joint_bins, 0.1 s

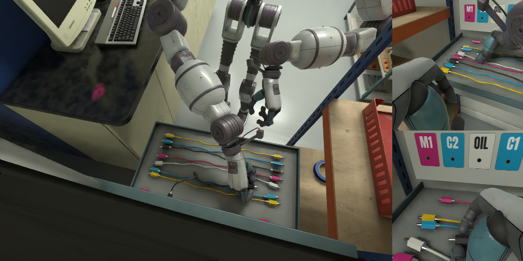R joints 68 -1 -87 56 40 -31 74, 746 333 801, -10 52 -85, 98 18 -1, 12, tips 24 36 133, 26 82 135, 9 54 92. L joints 7 45 -35 129 -10 -83 115, 494 239 843, 38 -25 -89, -57 -82 -1, 17, tips 24 -32 133, 25 -84 135, 9 -55 93. Torso joints 554. Base. Camera 947 270 1539, -38 -28 -88, -48 88 -7

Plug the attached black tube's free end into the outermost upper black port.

129 129 128 128 133 130 124 15 128 130 128 128 125 128 128 128 128 128 128 128 128 128 128 128 37 128 128 128 128 128 128 128 128 128 128 128 128 128
